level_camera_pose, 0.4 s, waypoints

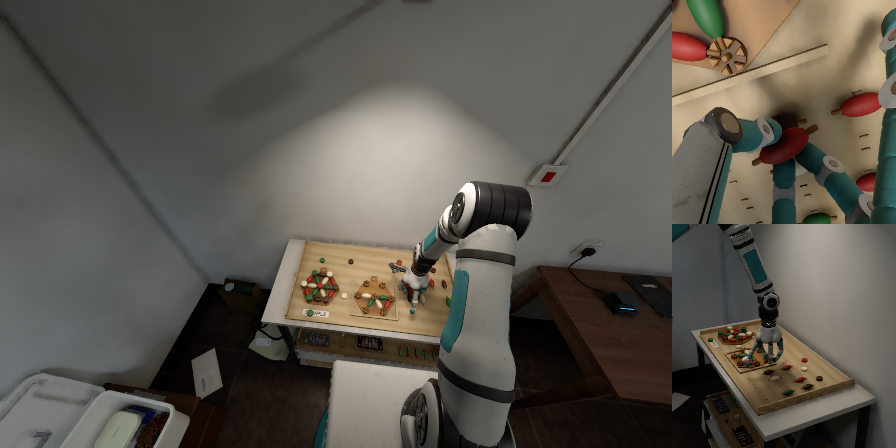R 315 876 472, 1 100 0, 98 -1 19, 17, tips 0 -17 145, 98 -32 141, 10 13 146, -9 13 146, -89 -29 145. Base. Camera 954, 0 71 70, 100 0 0
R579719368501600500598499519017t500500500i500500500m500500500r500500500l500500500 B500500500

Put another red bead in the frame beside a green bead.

R559722372500600500593500538002t500509495i494502503m495493496r504492496
